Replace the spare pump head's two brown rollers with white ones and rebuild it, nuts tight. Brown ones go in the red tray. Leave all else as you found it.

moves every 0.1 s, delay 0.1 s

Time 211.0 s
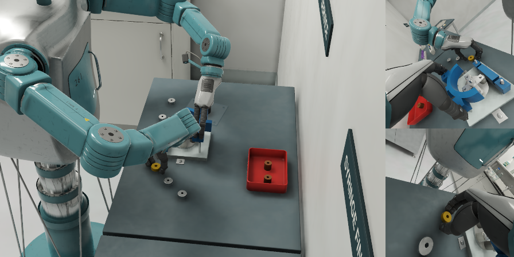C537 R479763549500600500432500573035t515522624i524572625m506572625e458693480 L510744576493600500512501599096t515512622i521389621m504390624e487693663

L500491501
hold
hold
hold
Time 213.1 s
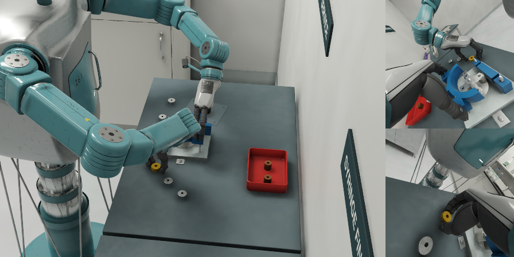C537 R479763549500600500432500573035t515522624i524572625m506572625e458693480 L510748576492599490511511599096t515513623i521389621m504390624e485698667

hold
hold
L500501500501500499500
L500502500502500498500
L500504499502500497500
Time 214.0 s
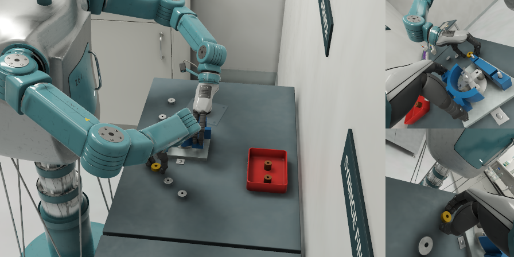C537 R479763549500600500432500573035t515522624i524572625m506572625e458693480 L510752576497600493511507599096t515513623i522389621m504390624e485698666

L500510500
hold
hold
hold
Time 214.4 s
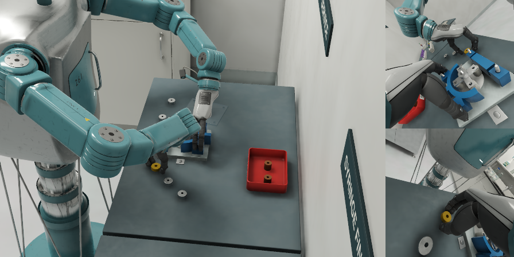C537 R479763549500600500432500573035t515522624i524572625m506572625e458693480 L510756576497600493511507599096t515513623i522389621m504390624e484700665

Rt500505500i500495500m500495500 L500501500t500491502i500506502m500503500
Rt500511500i500489500m500489500 Lt501500500i500500501m500500501
Rt500511500i500489500m500489500 Lt500501499i500499499m500499499
Rt500501500i500499500m500499500 Lt500502499i500499499m500499499
Rt501506498i499499499m500499499 Lt500502499i500497498m500498498
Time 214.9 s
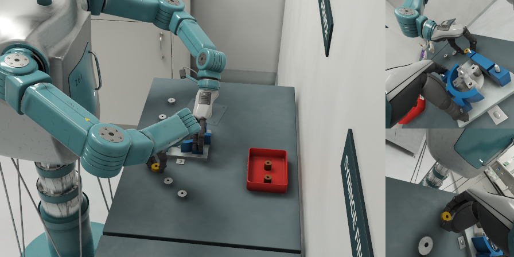C537 R479763549500600500432500573022t515528625i524564626m507564626e458693480 L510756576497600493511507599096t515514622i522387621m504389623e484701665

Rt502513495i499496498m499496497 Lt500503498i500495496m500497498
Rt502516495i499493498m499493497 Lt499508496i500491493m500494497
Lt498507496i500491492m500495497
Rt501514496i499491497m500492497 Li500497495
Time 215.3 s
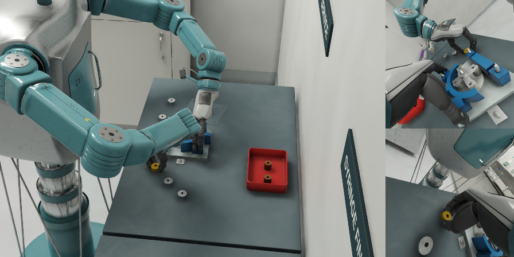C537 R479763549500600500432500573020t515530623i524565625m506565625e458693480 L510757576497600493511507599096t514520619i522381618m504385620e484701665

Lt501502499i500503501
Ri498492498
Rt501515496
L500495500
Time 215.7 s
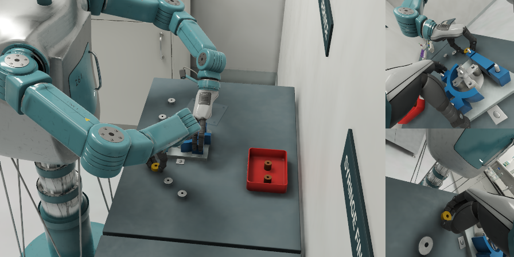C537 R479763549500600500432500573020t515530624i524565625m506565625e458693480 L510757576497600494511507599096t515523617i522382617m504383619e484701665

L500487500
R500496500 L500477500e504485503
R500489500 L500467500e504481504
R502477502500499500500 L500467506500504500500e503482505
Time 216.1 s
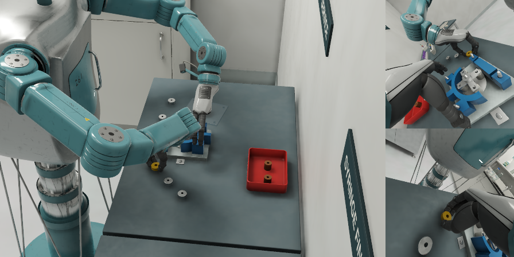C537 R479762549500600500432500573020t515530624i523565625m506565625e458692480 L510750576497600493511507599096t515523617i522383617m504383619e485697666

R504464505500496500500 L500478516500510500500
R510459514500488500500 L500490531501518499500
R519463526500479501500 L500497547503528498500
R528473537500470501500e538488560 L500501557503534498500
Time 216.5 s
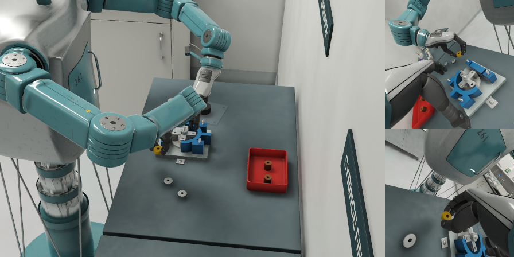C537 R482747553500600500423500564020t515530624i523565625m506565625e461686482 L509741585497600495530505595096t515523617i522383617m504383619e485693670

R533486544500465500500e537492578 L500502561502537498500
R532496543500465499500e528497583 L499510555502533498500
R527500538500469499500e516500578 L499522542502526498500
R519504527499477499500e507502562 L499529526502516499500
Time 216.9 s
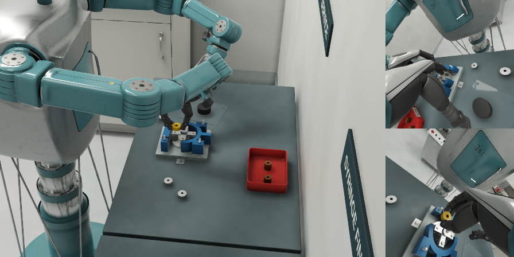C537 R495742570499600501402499521020t515530624i523565625m506565625e475683512 L509744609499600499572501570096t515523617i522383617m504383619e483692676

R511509515499487499500e502504539 L500527511501507500500
R505510506500494499500 L499518503501502500500
L499508500
R501502500
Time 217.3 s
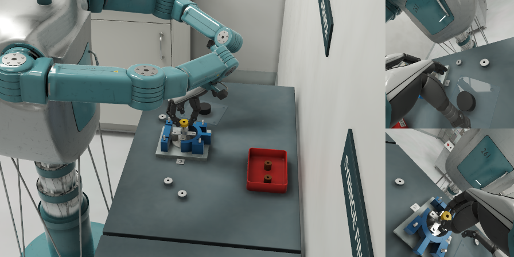C537 R499744577500600500400500503020t515530624i523565625m506565625e476685531 L509754614500600500579500562096t515523617i522383617m504383619e482696676

hold
hold
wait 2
R499500500
hold
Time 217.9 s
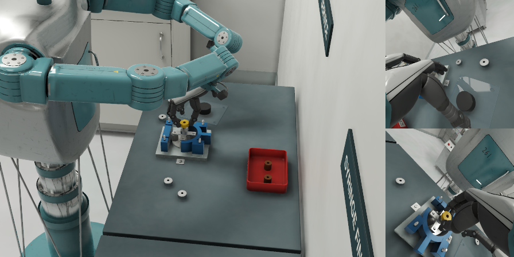C537 R499745577500600500400500503020t515530624i523565625m506565625e476685531 L509754614500600500579500562096t515523617i522383617m504383619e482696675

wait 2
Li500501501
Lt500497502i500503503m500502501
Lt500494504i501507505m501505503
Lt501491505i502510506m502509505
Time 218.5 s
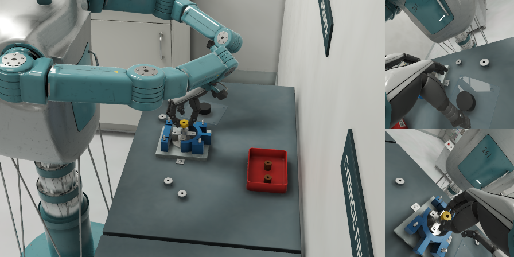C537 R499745577500600500400500503020t515530624i523565625m506565625e476685531 L509754614500600500578500562096t515522618i522385619m504384619e482696675

Lt500491504m502509505
hold
Lt500497501
Lm500501501
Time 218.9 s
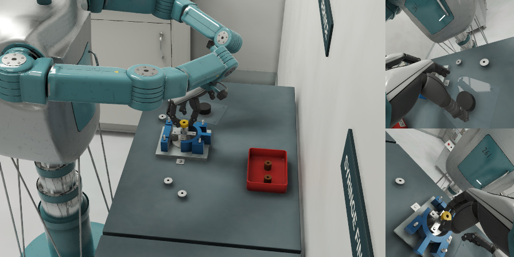C537 R499745577500600500400500503020t515530624i523565625m506565625e476685531 L509754614500600500578500562096t515512623i524394624m506393625e482696675

hold
Rt500514496m500493498 Lt500490501i500506501m500507500
R499500499 Lt500484501i500511501m500512500
R499502499 Lt500485501i500512501m500512500
R500505500 Lt500487500i500512500m500512500
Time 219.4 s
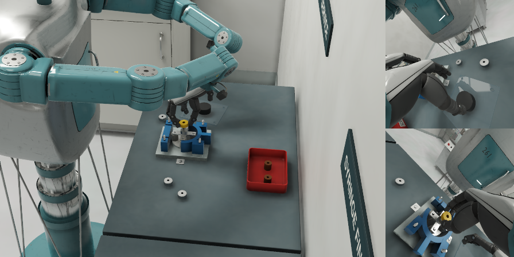C537 R499745576500600500400500503020t514530624i523565625m506565625e476685530 L509754614500600500578500562082t515500624i523403625m506402625e482696675

R500507500 Lt500493500i500512500m500512500
R500507500 Lt500493500i500511500m500512500
R500505500 Lt500497500i500499500m500501500
Lt500490500i500501500m500501500
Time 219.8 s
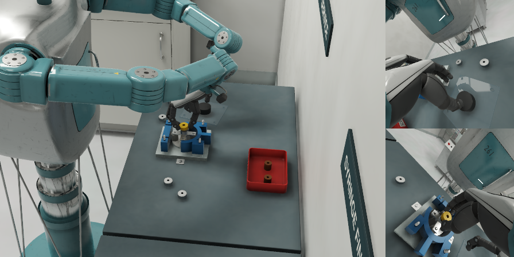C537 R499747576500600500400500503020t513530624i523565625m506565625e476686531 L509754614500600500578500562058t515490624i523417626m506417625e482696675

Lt500501500
Lt500496500i500505500m500505500
Lt500501500i500501500m500502500
R500500500500503500500 Lt500498500i500501500
R500501500500515500500t503515496m500492497 Lt500492499i500504499m500504499
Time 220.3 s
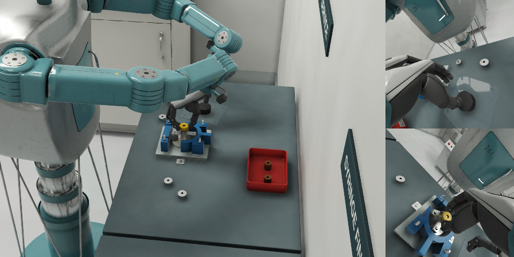C537 R499748576500600500400500503020t513530624i523564625m506565625e476687531 L509754614500600500578500562052t515486624i523418626m506418625e482696675

R500501500500529500500 Lt500501500i500502500m500501500
R500501500500543500500e497501457 Lm500501500
R500501499500553500500
R501501499500557500500e488499442
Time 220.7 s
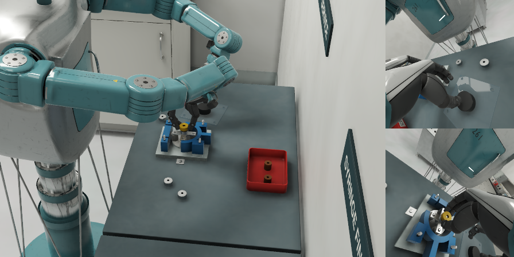C537 R498748576500600500409500540020t514529624i523564625m506564625e475688520 L509754614500600500578500562050t515485624i523420625m506420625e482696675

R501501499501557500500
R501501499501557500500e484488452
R501501500501555500500 L501500500
R500500500501546500500e491471477
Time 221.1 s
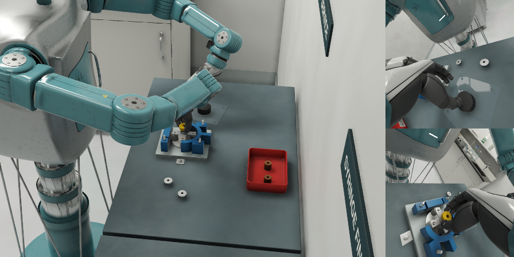C537 R498748576500600499468501595020t514530624i524564625m506564625e470685498 L509754614500600500578500562051t515486624i523420626m506420625e482696676

R500500500501536500500
R500501500500531501500
R500501499500530501500e498487497
R500501500500531501500
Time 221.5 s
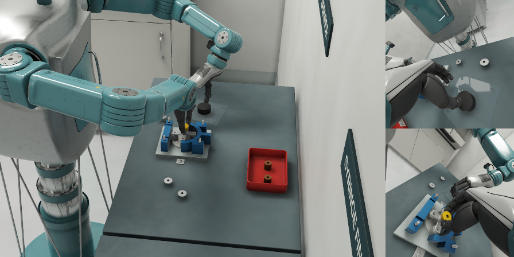C537 R498748576500600499525501597020t515529624i524564625m506564625e468673492 L509754614500600500578500562051t515486624i523420626m506420625e482696675

R500501500500532500500
R500501500500533500500
R500501500500538500500
R500501500500548500500
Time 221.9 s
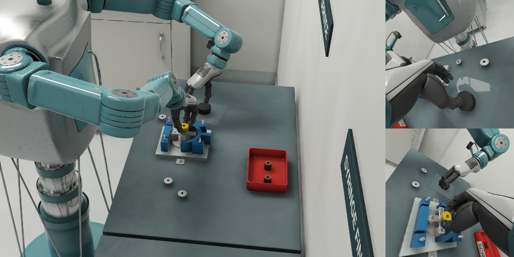C537 R498748576499600500565501576020t514530624i524564625m506564625e467676491 L509754614500600500578500562051t515486624i523420626m506420625e482696675

R501501500500556500500e513522530
R501501500500558500500
R501501500499554500500
R501501500499545500500e510515540
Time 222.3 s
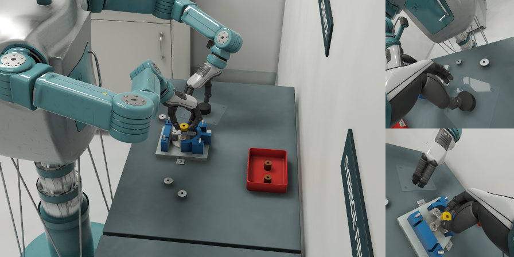C537 R498748577499600501599500511020t514529624i523564625m506564625e471685501 L509753614500600500578500562051t515486624i523420626m506420625e482696675

R500500500499531500500
R500500499499515500500
hold
hold
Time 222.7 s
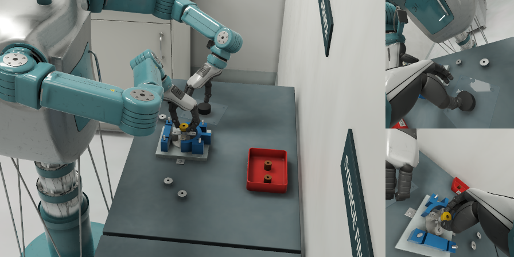C537 R498748577500600501594500465020t514529624i523564625m506564625e474690513 L509754614500600500578500562051t515486624i523420626m506420625e482696675

Rt502512497i500495499m500495498
R501500500500497500500t501504499i500498499m500498499
R501500500500485500500t500499500i500501500m500501500
R500500500500471500500t500499500m500501500
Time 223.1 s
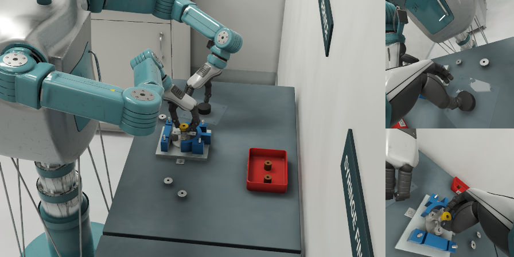C537 R498748577500600500594500466021t514528624i524564625m506564625e474690512 L509754614500600500578500562051t515486624i523420626m506420625e482696675

R500500500500457500500t500499500i500502500m500502500e491485463
R500500499500447500500t499498500i500503500m500503500
R499500499500443500500t499498500i500503500m500503500e485480460
R499500499500444501500
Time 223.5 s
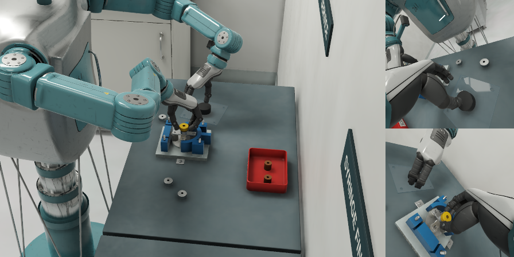C537 R498748576500600500597500523026t515526624i524566625m506566625e470685499 L509754614500600500578500562051t515486624i523420626m506420625e482696675

R500499500501453501500t500499500e492474483 L500500500
R501499501502463500500e498473497
R500500500501468500500
R500500500500470500500t501500500i500501500m500501500
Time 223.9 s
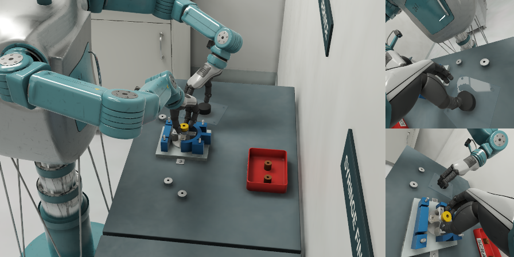C537 R498748576500600500560501580029t514525624i524569625m506569625e467674491 L509753614500600500578500562051t515486624i523420626m506420625e482696675

R502499500500472500500e502499504
R502499500500472500500e499524496
R500500500501472500500e498537495
R500501500500469500500e500541503
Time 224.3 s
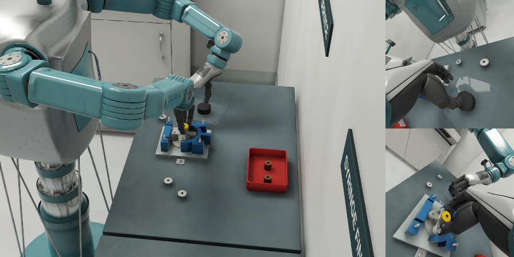C537 R499748576500600499522501598030t515525624i524569625m506570625e468674492 L509754614500600500578500562051t515486624i523420626m506420625e482696675

R500501500500459500500e505539517
R500501500500449500500
R500500500501444499500
R500500501500443499500
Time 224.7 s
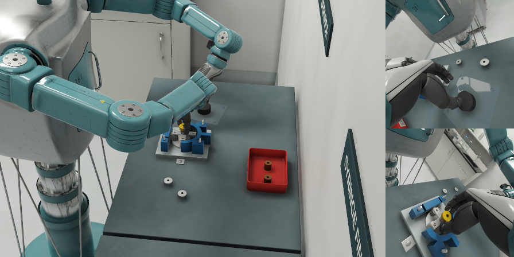C537 R499748576499600500465500594030t515525624i524569625m506570625e470689498 L509754614500600500578500562051t515486624i523420626m506420625e482696675

R500500501499442499500e515497559
R500500501499444499500
R500500500499452499500
R500500499499463499500
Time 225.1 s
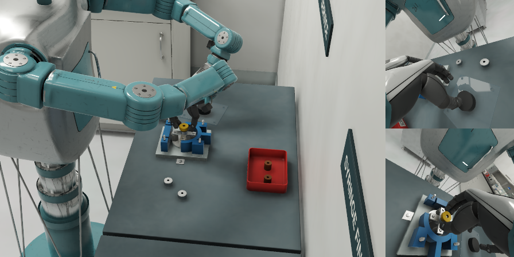C537 R498748577499600501407499538030t515525624i524569625m506570625e475690521 L509754614500600500579500562051t515486624i523420626m506420625e482696675

R501500499499479499500
R501500500499492499500
hold
hold
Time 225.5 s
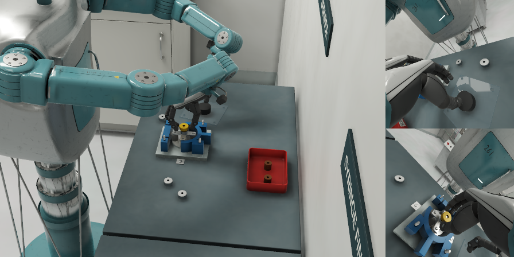C537 R498748577499600501400499503030t515525624i524569625m506570625e475689531 L509754614500600500579500562051t515486624i523420626m506420625e482696675

Rt500501500
R500500500499501500500t500507500i500495500m500494500
R500500500499502500500t500510500i500489500m500489500
R500500500500503500500t500504499i500498500m500499500
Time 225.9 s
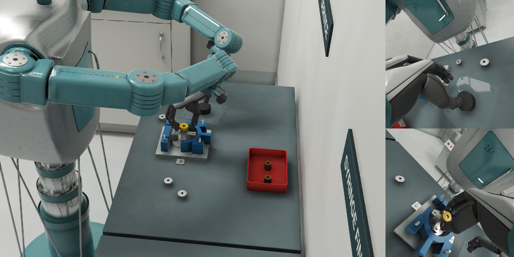C537 R498748577500600500400500504024t515528625i524567625m507567625e475689531 L509754614500600500578500562051t515486624i523420626m506420625e482696675

R501501500500505500500t501509497i499499499m500498498e500497495
R501501499500516500500t502516495i498496498m499495497e501498485
R500500500500530500500t502516495i499494498m499493497
R500500500500543500500i499492498m500492497
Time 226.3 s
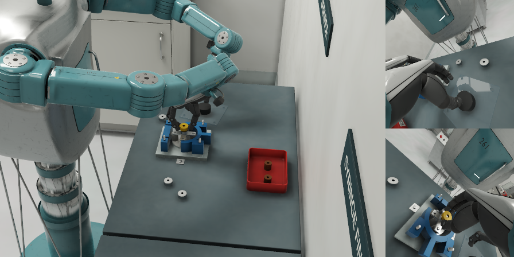C537 R499748576500600499402500521021t515530624i524566625m506566625e476688528 L509754614500600500578500562051t515486624i523420626m506420625e482696675

R499500500500552500500t502515496m500492497e491504446
R499500500501556500500
R500500500501556500500e484497446
R500499500501554500500
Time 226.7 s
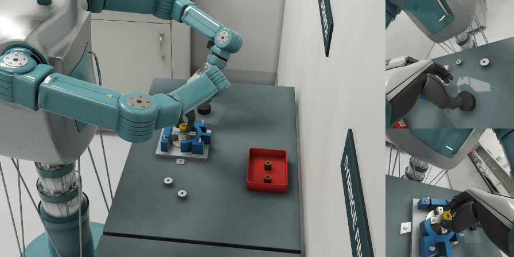C537 R499748576500600499443501582020t515530624i524565625m506566625e473690507 L509754614500600500578500562051t515486624i523420626m506420625e482696675

R500499500500551500500e486480463
R501500500501545500500
R501500501501538500500
R501499501501534500500e498474494
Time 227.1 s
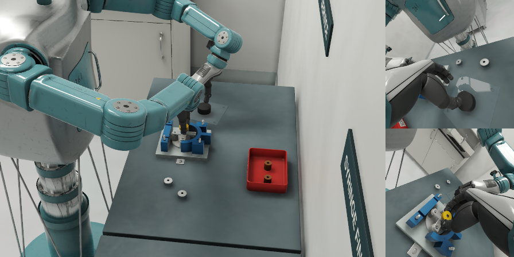C537 R498748576500600499510501600020t515530624i524565625m506566625e467683492 L509754614500600500578500562051t515486624i523420626m506420625e482696675

R500500501500533501500
R500500501500533501500
R500500500500534500500
R500500500501536500500
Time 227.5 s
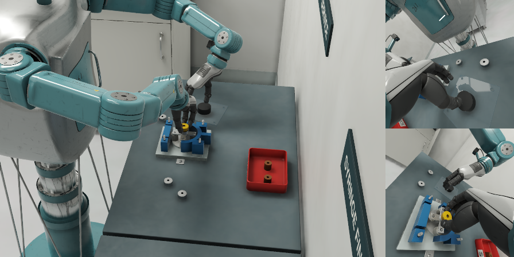C537 R498748576499600499555501584020t515530624i524565625m506565625e467676490 L509754614500600500578500562051t515486624i523420626m506420625e482696675

R501500501500543500500e505520510
R501500501500552500500
R502500501500556499500e515518535
R502500500500556499500
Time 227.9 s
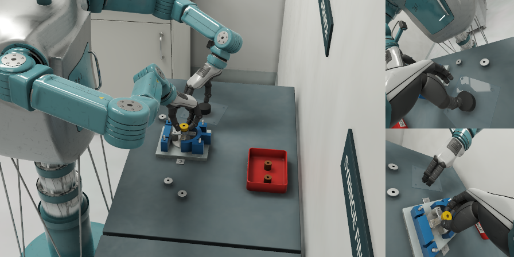C537 R498748576499600500595501532020t515530624i524565625m506565625e469685494 L509754614500600500578500562051t515486624i523420626m506420625e482696675

R502499500500550499500
R501500500499541500500e508512536
R501500499499524500500
R501500499499509500500
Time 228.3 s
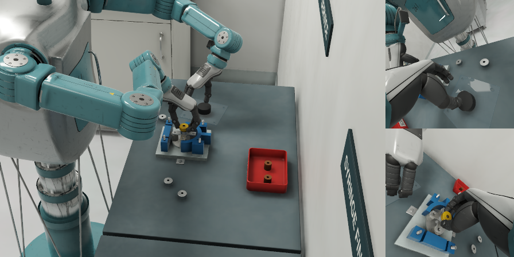C537 R498748577500600500595500468020t515530624i524565625m506565624e473691511 L509753614500600500579500562051t515486624i523420626m506420625e482696675

hold
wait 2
Rt501509498i499496499m500497499
R501500499500497500500t500501500i500499500m500499500
R501500499500485500500t500499500i500501500m500501500
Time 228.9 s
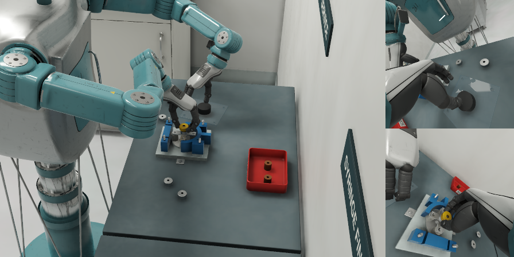C537 R498748577500600500594500465021t514529625i524565625m506565625e473692513 L509754614500600500578500562051t515486624i523420626m506420625e482696675

R501500499500470501500t500499500i500502500m500502500
R501500499500456501500t500499500i500503500m500503500e491484463
R500500499500447500500t500499500i500503500m500503500
R499500500500443500500t499499499i500501500m500501500e485480459
